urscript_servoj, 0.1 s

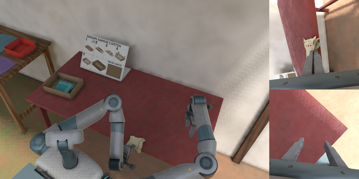R joints 107 44 -92 80 -79 103 -91, 668 -348 980, -1 0 -100, -79 -62 1, 71. L joints 105 -19 -119 128 57 -108 69, 464 -77 812, 83 11 -54, -53 -8 -84, 3. Torso joints 548. Base. Camera -229 -520 2158, 60 38 -70, 56 -83 2
servoj([1.8729, 0.7749, -1.6003, 1.4000, -1.3842, 1.7913, -1.5933]) # right
rq_move(114) # right
servoj([1.8261, -0.3365, -2.0796, 2.2378, 0.9947, -1.8903, 1.1997]) # left
rq_move(250) # left
set_torso([0.548])
set_base([0.000, 0.000, 0.0000])

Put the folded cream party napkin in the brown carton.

servoj([1.8526, -0.2730, -2.0041, 2.2425, 1.0497, -1.8322, 1.1276]) # left
rq_move(245) # left
set_base([0.000, 0.000, -0.0001])
